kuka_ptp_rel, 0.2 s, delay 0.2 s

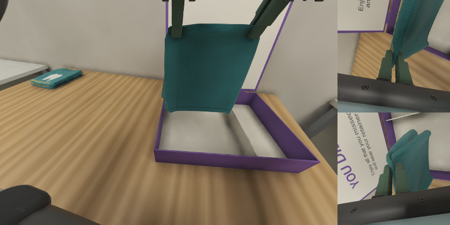R joints 161 22 -81 83 -83 96 142, 567 -80 333, 49 11 -87, -85 -17 -50, 8. L joints 162 18 -80 85 -87 108 -11, 537 82 334, 49 11 -87, -85 -19 -50, 8. Torso joints 253. Base. Head 15 42. Camera 241 21 360, 72 19 -67, 26 -97 0

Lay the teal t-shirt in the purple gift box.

R: PTP_REL {A1 0.00, A2 -0.06, A3 -0.01, A4 -0.05, A5 -0.01, A6 0.00, A7 0.00}
R: GRIP(8.1)
L: PTP_REL {A1 -0.02, A2 0.05, A3 0.00, A4 0.03, A5 0.00, A6 -0.01, A7 -0.02}
L: GRIP(8.0)
SET_base({forward -0.1, left -2.8, turn_left 0.01})
